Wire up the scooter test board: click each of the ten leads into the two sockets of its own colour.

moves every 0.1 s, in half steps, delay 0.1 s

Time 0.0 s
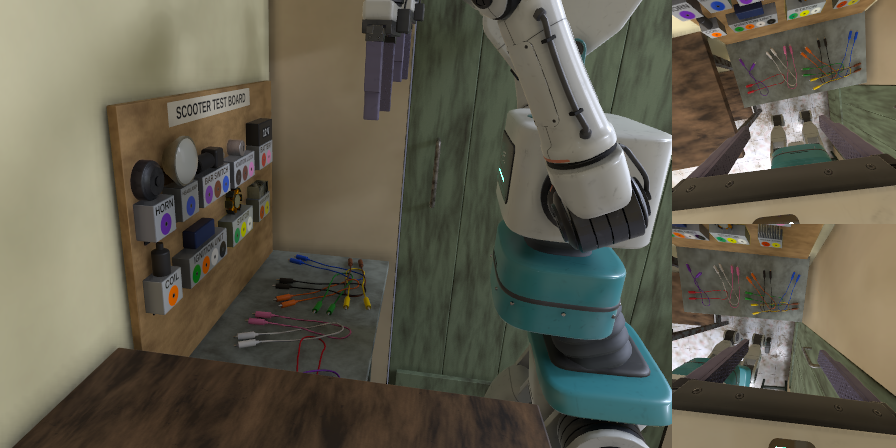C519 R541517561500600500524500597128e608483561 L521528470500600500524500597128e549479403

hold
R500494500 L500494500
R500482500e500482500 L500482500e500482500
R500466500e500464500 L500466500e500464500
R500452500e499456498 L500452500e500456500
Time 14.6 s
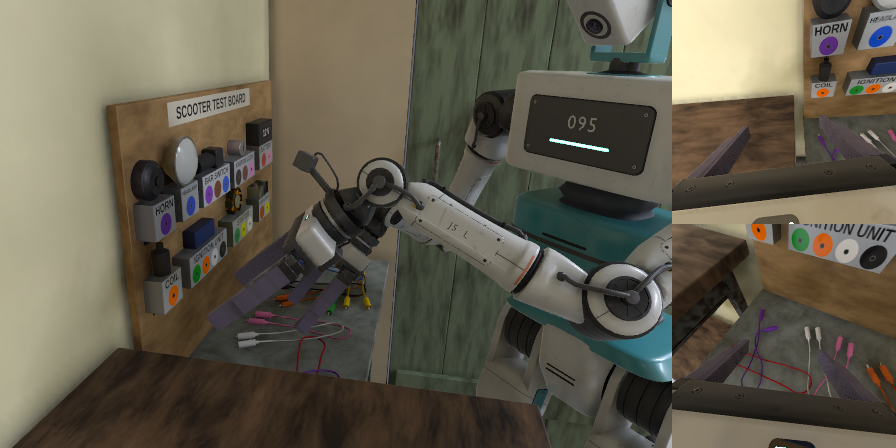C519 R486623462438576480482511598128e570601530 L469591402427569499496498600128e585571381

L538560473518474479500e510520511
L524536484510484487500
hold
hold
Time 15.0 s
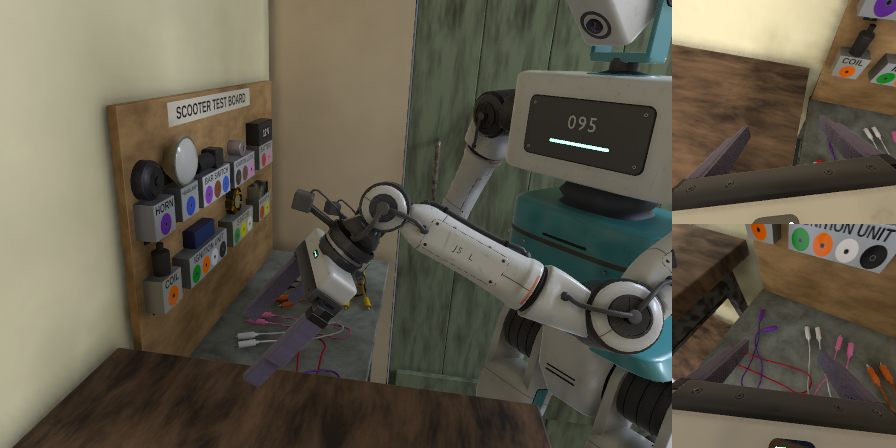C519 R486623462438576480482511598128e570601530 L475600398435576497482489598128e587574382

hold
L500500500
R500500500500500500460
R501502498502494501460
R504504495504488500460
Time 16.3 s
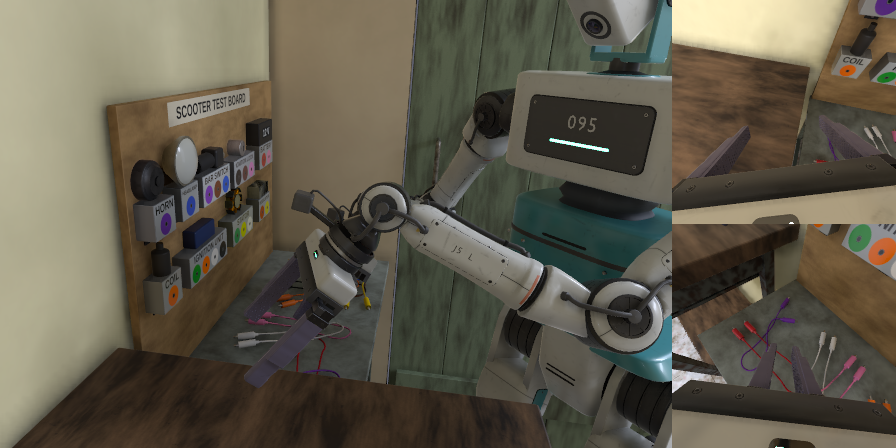C519 R490627459452580463440501580028e563591545 L475600398435576497483490598128e587574382

R511508494507464499500
R511508494509464500500
R510508493509464500500
R510508493507462499500
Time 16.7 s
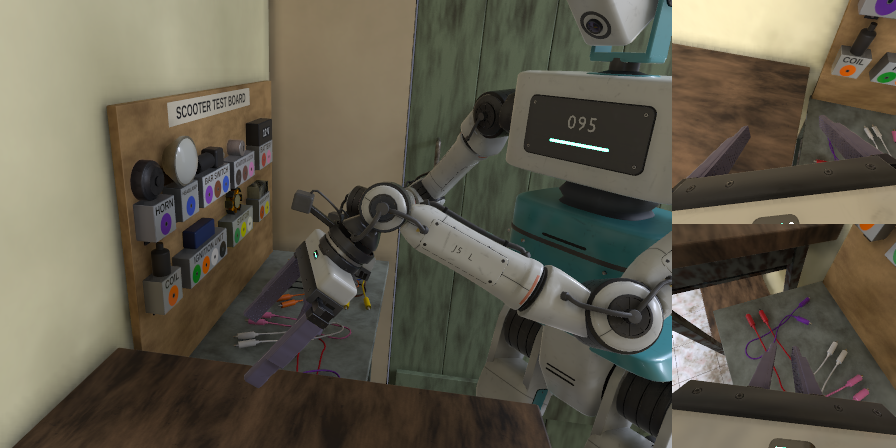C519 R492629458463582457420496560028e557585550 L475600398435576496483490598128e587574382

R510508493507462499500
R509508495509464500500
R511508496509464500500
R511508494507464499500
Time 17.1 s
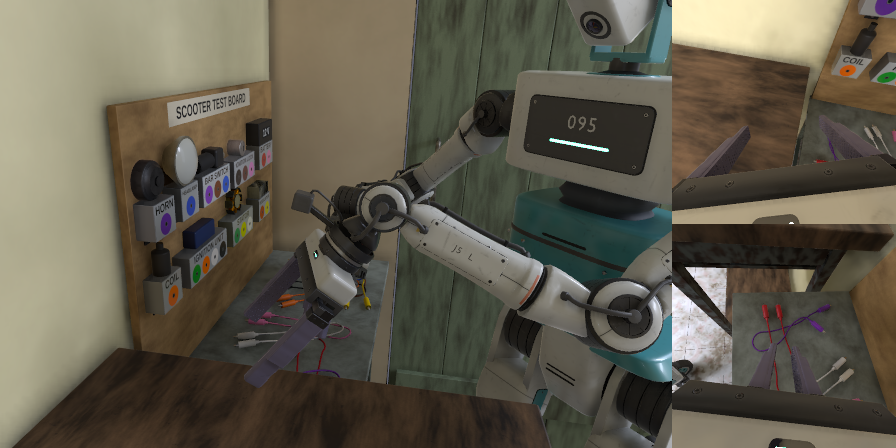C519 R495630457477585453406494535028e550580551 L475600398435576496482490598128e587574382

R510508493507464499500
R510508493509462500500
R511508496509462500500
R511508496509464500500
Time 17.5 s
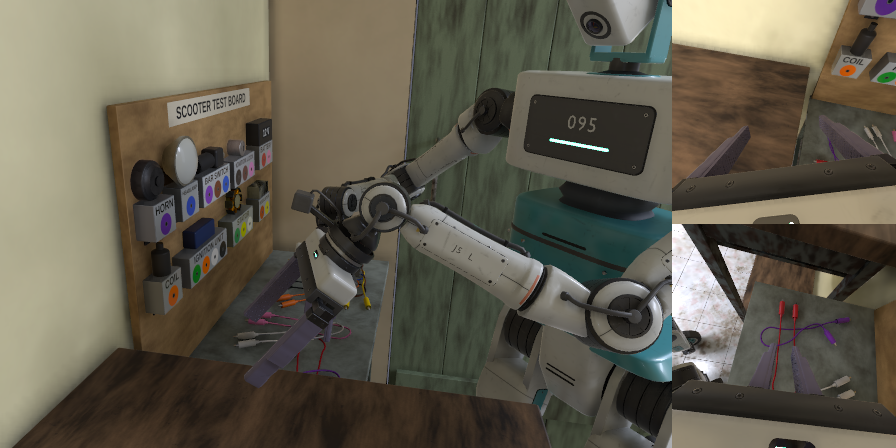C519 R497632455491588454400493506028e544578548 L475600398435576496482490598128e587574382

R511508494506464501500
R510508493507464499500
R510510493509464500500
R511510494509464500500
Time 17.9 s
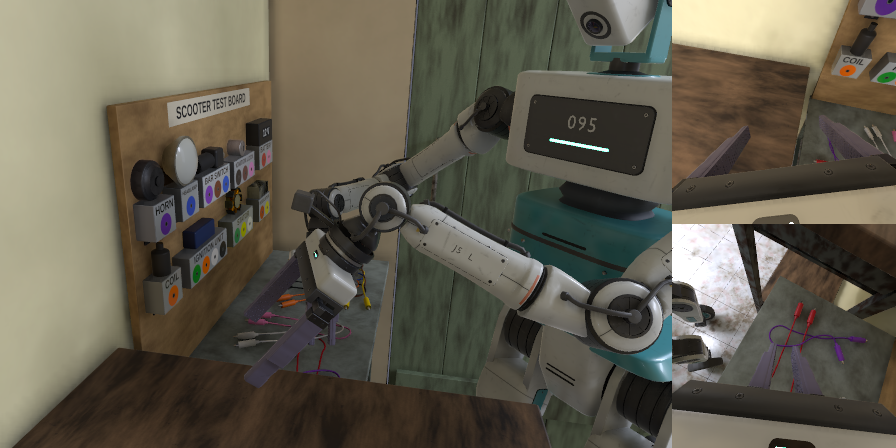C519 R499634454503591459403494478028e539577543 L475600398435576496482490598128e587574382

R513510495509464500500
R511510496509464500500
R511510494509464500500
R512510492507464499500
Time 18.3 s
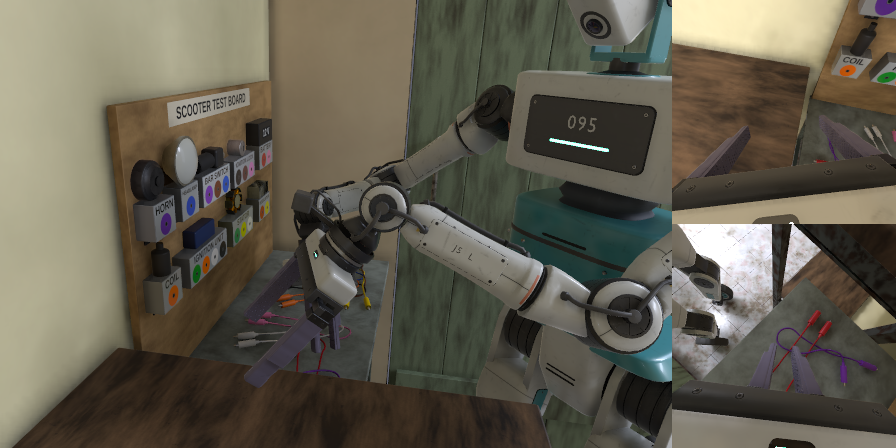C519 R502636453514594468412496452028e534577536 L475600398435576496482490598128e587574382

R511510494506466501500
R511510494506468501500
R512510492506478501500
R515512491504488500500
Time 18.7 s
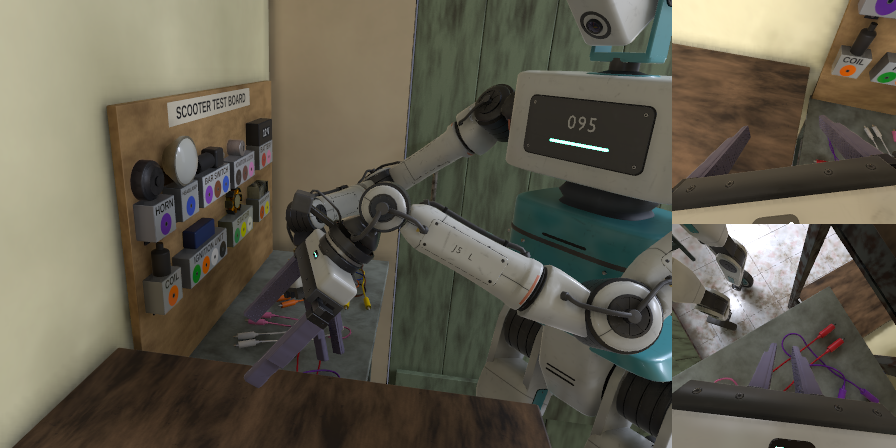C519 R504639451521595477427499431028e531578529 L475600398435576496482490598128e587574382

R509508495502494501500
R503504499500498500500
hold
hold
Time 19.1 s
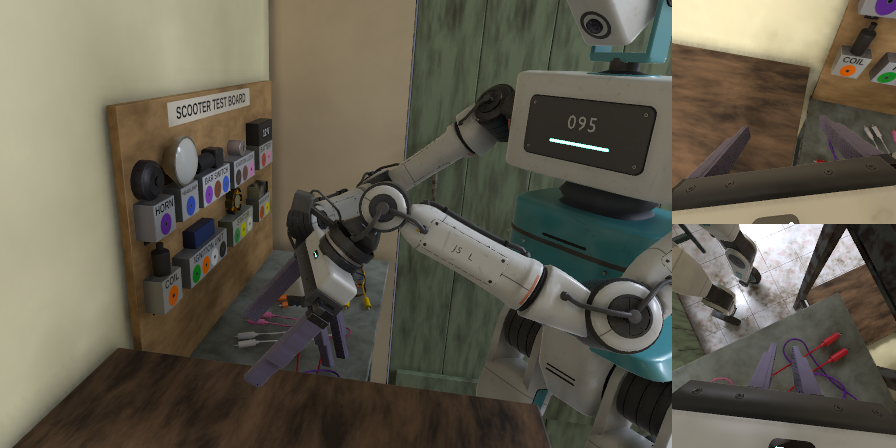C519 R506640450522595479430500428028e531578528 L475600398435576497483490598128e587574382

R504506495500500500500
R508512491500498500500
R510518493
R506520496
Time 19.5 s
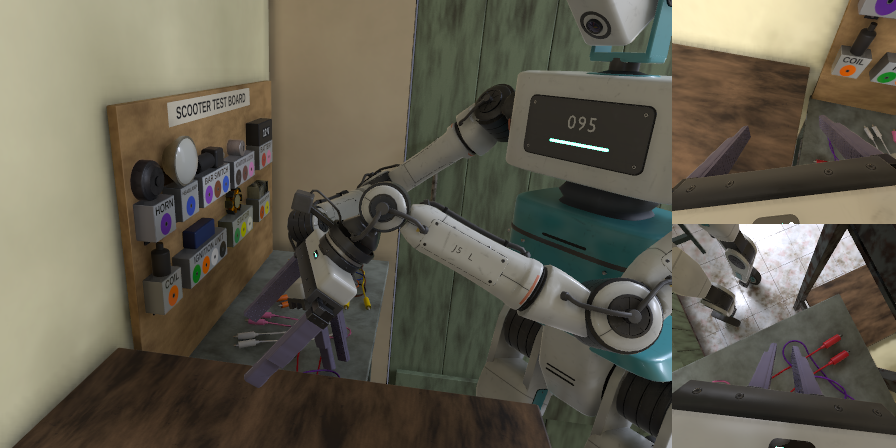C519 R507642449522595479431500428028e531579527 L475600398435576497483490598128e587574382

R502516496
R501512498
R500506500
hold
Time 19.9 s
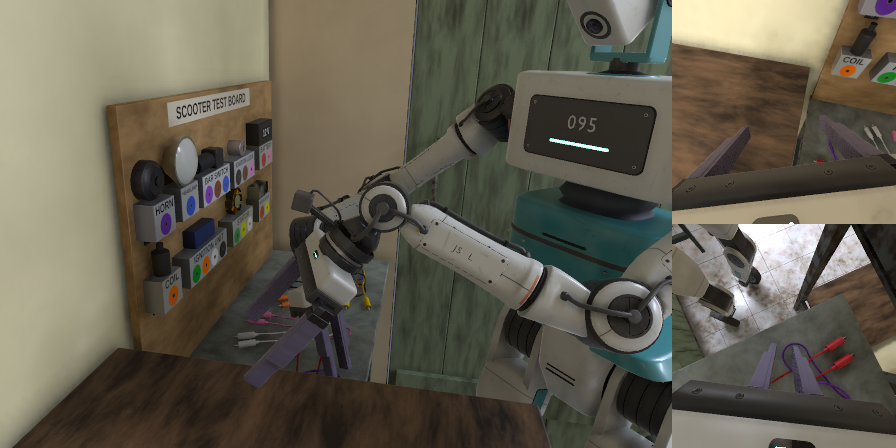C519 R508645449522595479431500428028e532580527 L475600398435576497483490598128e587574382

hold
R500500500
R500504500
R500506500
R500506500
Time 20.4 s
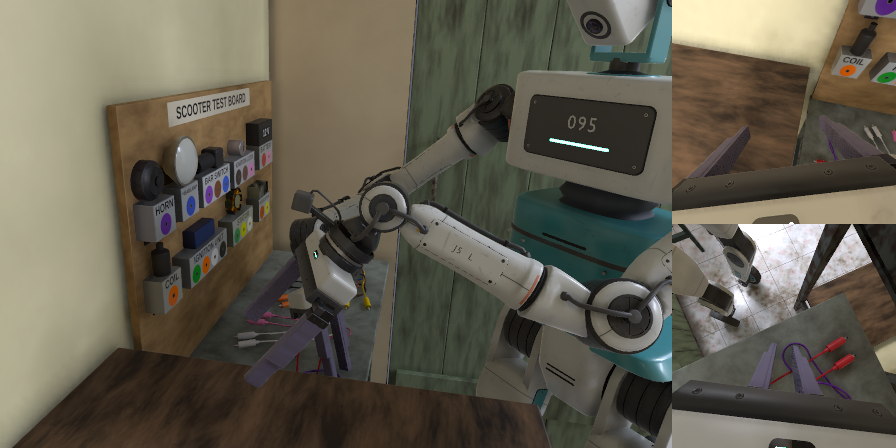C519 R508646449522595479431500428028e532580527 L475600398435576497483490598128e587574382

R500506500
hold
R500506500
R500508500
R500500500
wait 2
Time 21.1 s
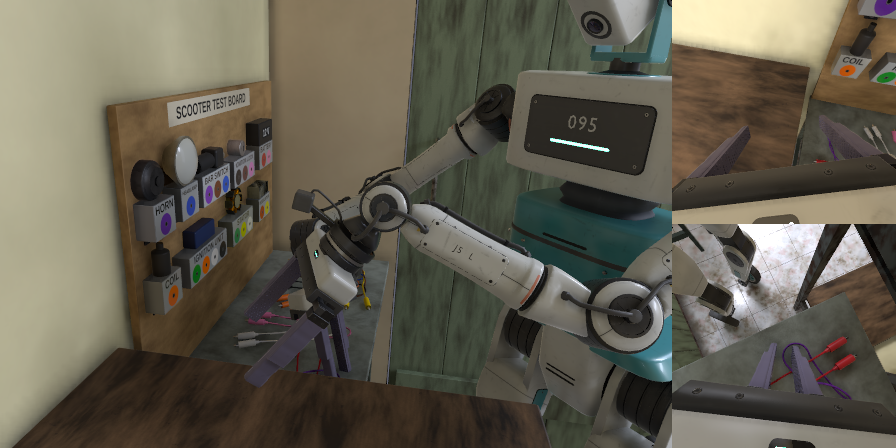C519 R507646449522595479431500428028e532580527 L475600398435576497483490598128e587574382

hold
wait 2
R500500500500500500472
R500502500
R500504500
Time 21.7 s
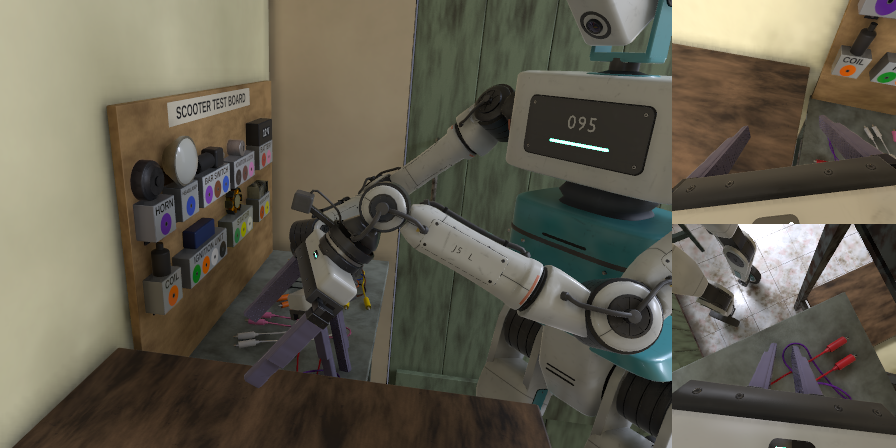C519 R507646449522595479431500428024e532580527 L475600398435576497483490598128e587574382

hold
hold
hold
hold
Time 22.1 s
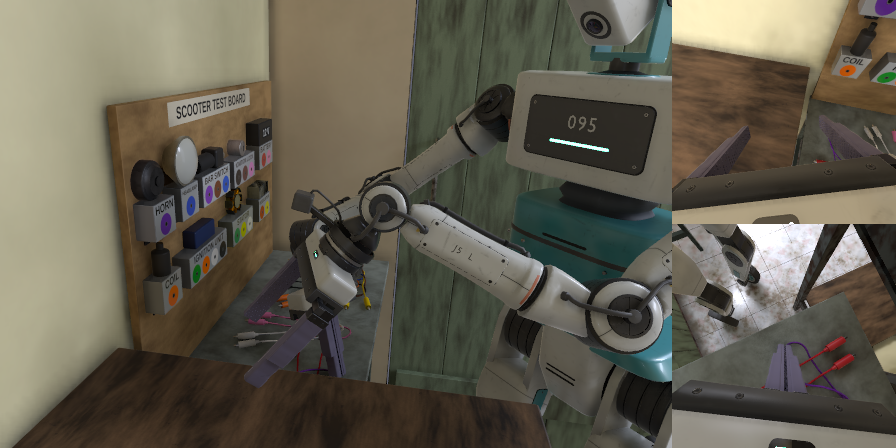C519 R507646448522595479431500428002e532580527 L475600398435576497483490598128e587574382

R501484503500500500500
R501462503
R496436498500502504500
R494418499502504510500
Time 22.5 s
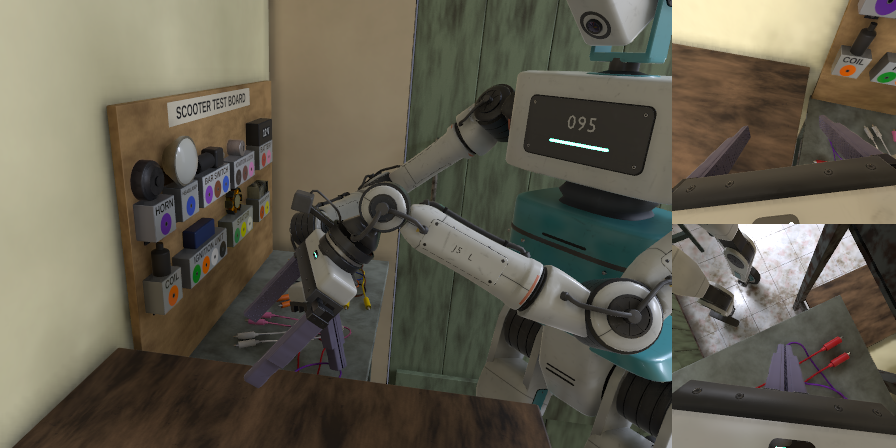C519 R507638449520596478430499428002e531578528 L475600398435576497483490598128e587574382

R489404500502506514500
R486400498502506514500
R482398496502506514500
R478398495502506516500
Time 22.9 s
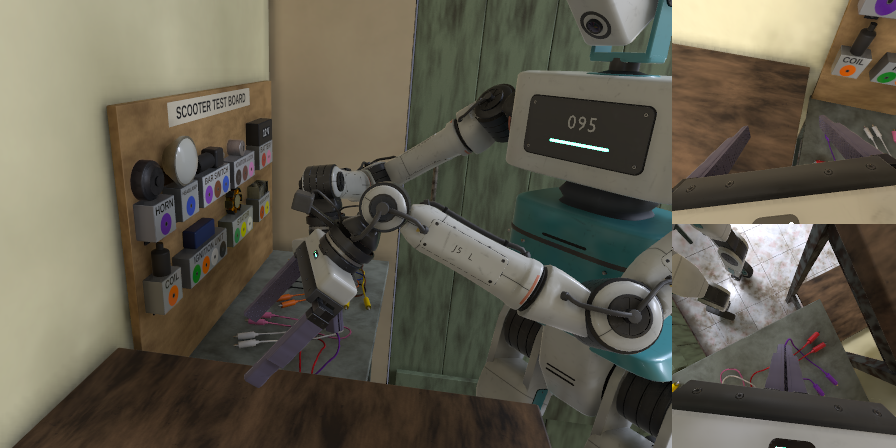C519 R504617448508598479428491432002e526572529 L475600398435576497483490598128e587574382

R472400494502506514500e463446495
R471400496501504512500e457424499
R479402497500502509500e460416502
R494410499500502504500e468418503
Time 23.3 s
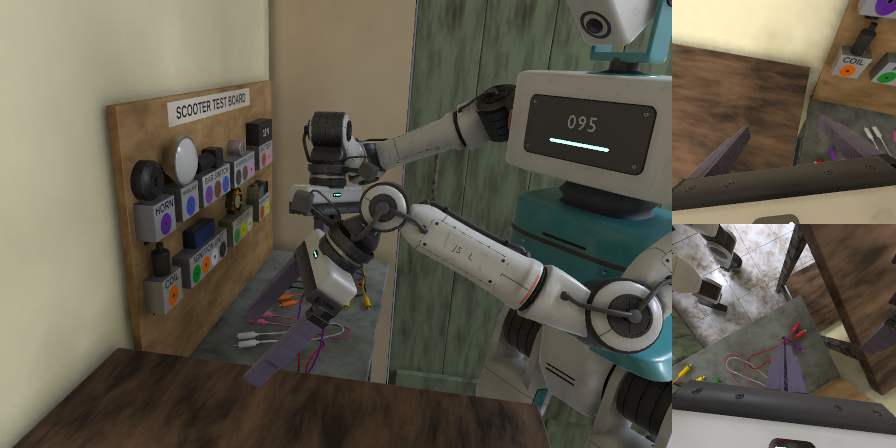C519 R499594447497598480427485434002e518557528 L475600398435576496482490598128e587574382

R504426502e479434504
R510444502e488452503
R508470501e495474502
hold
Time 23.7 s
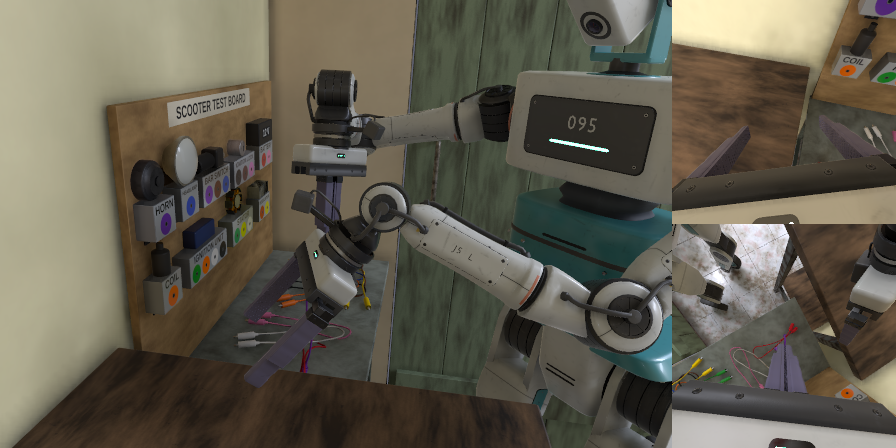C519 R500582448497598480426484435002e514546529 L475600398435576497483490598128e587574382

hold
hold
hold
hold
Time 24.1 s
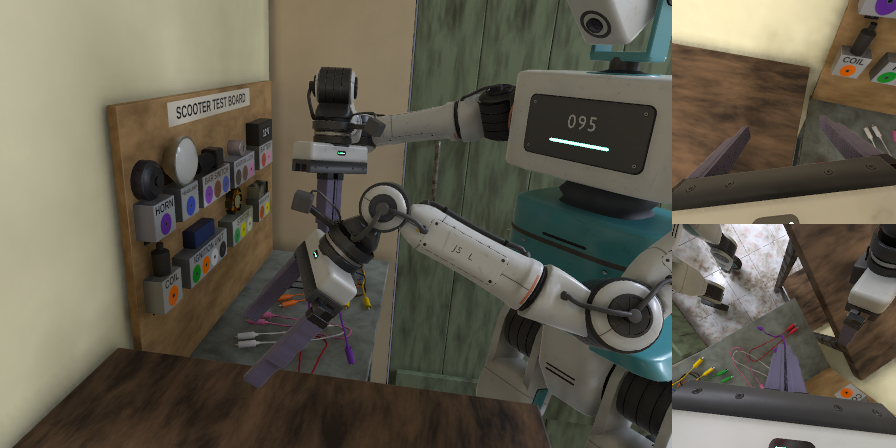C519 R500582448497598480426484434002e515546529 L475600398435576497483490598128e587574382

hold
hold
hold
hold
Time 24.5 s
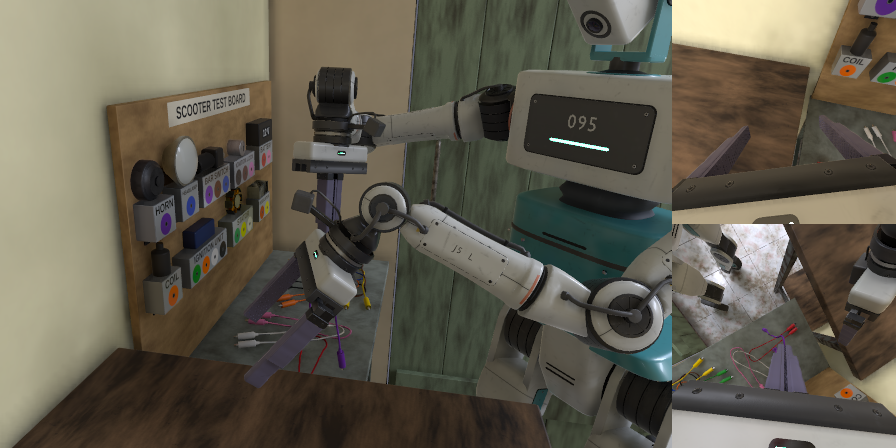C519 R500582448497598480426484434002e515546529 L475600398435576497483490598128e587574382

hold
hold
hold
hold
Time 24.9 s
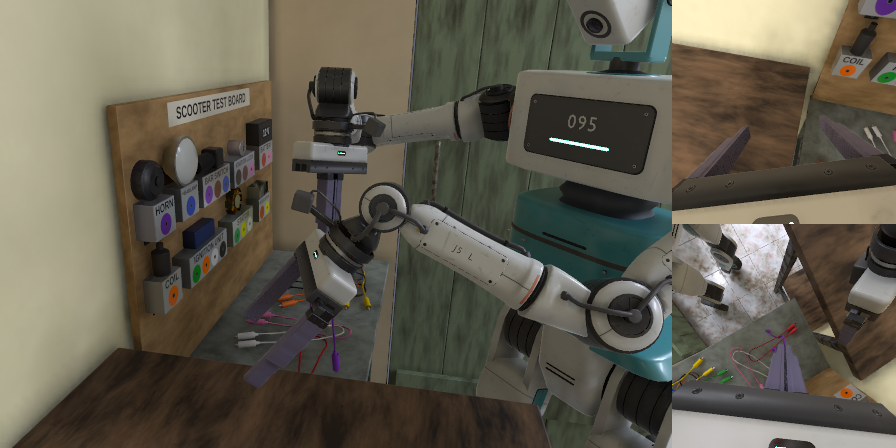C519 R500582448497598480426484434002e515546529 L475600398435576497483490598128e587574382

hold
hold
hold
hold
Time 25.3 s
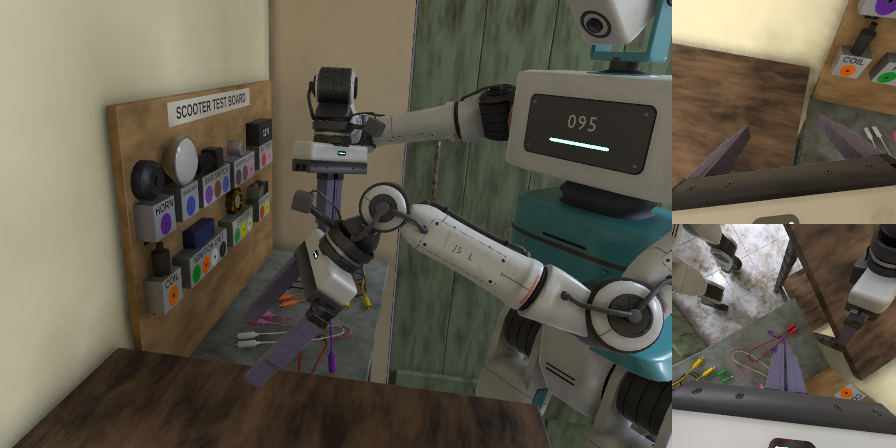C519 R500582448497598480426484434002e515546529 L475600398435576497483490598128e587574382

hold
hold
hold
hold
